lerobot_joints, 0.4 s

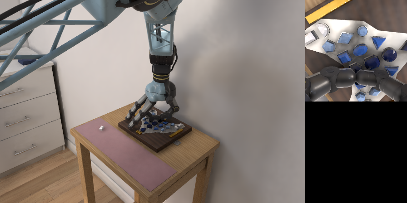R joints 16 62 36 81 -43 51 -110, 842 72 912, 1 -1 -100, -80 61 -1, 0, tips 0 -12 154, 30 121 160, 0 9 156, -30 120 160. Torso joints 613. Camera 155 -405 1449, 70 53 -48, 61 -79 3
{"j1.pos": 16.2, "j2.pos": 62.4, "j3.pos": 36.1, "j4.pos": 80.7, "j5.pos": -43.1, "j6.pos": 50.6, "j7.pos": -109.8, "grip.pos": 0, "thumb_x.pos": 0.0, "thumb_y.pos": -12.2, "thumb_z.pos": 154.4, "index_x.pos": 30.3, "index_y.pos": 121.3, "index_z.pos": 160.1, "middle_x.pos": 0.0, "middle_y.pos": 8.9, "middle_z.pos": 156.5, "ring_x.pos": -30.3, "ring_y.pos": 120.4, "ring_z.pos": 160.0, "t1.pos": 613.2}

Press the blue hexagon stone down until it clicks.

{"j1.pos": 16.1, "j2.pos": 62.9, "j3.pos": 35.9, "j4.pos": 80.6, "j5.pos": -43.1, "j6.pos": 50.6, "j7.pos": -109.9, "grip.pos": 0, "thumb_x.pos": 0.0, "thumb_y.pos": -13.0, "thumb_z.pos": 157.4, "index_x.pos": 30.3, "index_y.pos": 119.6, "index_z.pos": 161.3, "middle_x.pos": 0.0, "middle_y.pos": 6.6, "middle_z.pos": 158.7, "ring_x.pos": -30.3, "ring_y.pos": 116.1, "ring_z.pos": 163.4, "t1.pos": 612.0}
